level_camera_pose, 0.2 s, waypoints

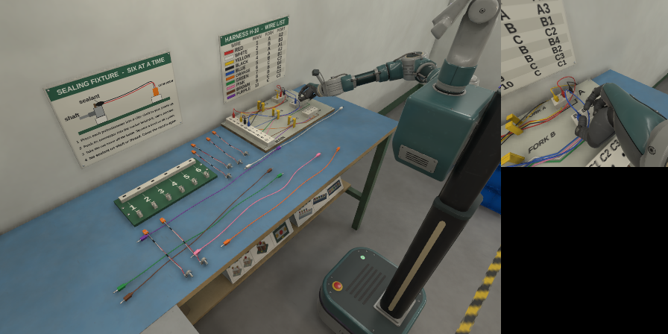R 232 741 1389, -70 70 13, 14 -4 99, 6, tips 19 32 106, 19 61 108, 6 45 62, -10 43 55, -23 42 51. Base. Camera 1608, -1 65 76, 100 1 0
R558685597430570513514496599006t500500500i500500500m500500500r500500500l500500500 B500500500

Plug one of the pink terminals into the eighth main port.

R559683597429570511514498599007t499499500i500502500m500499506r500498505l501498503 B499500500
